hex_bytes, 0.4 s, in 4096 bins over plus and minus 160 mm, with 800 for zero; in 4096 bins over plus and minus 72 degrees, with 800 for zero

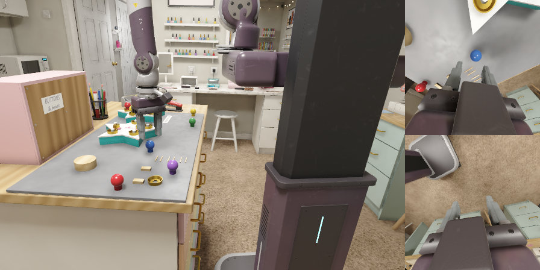R 511 170 1048, 0 100 0, 13 0 99, 63. L -166 265 725, 0 100 0, 78 0 63, 47. Base. Camera 348, 1 35 94, 100 -2 0

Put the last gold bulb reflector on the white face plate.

7FD7FC7FF80080080053D4A666F833803803628803800800800
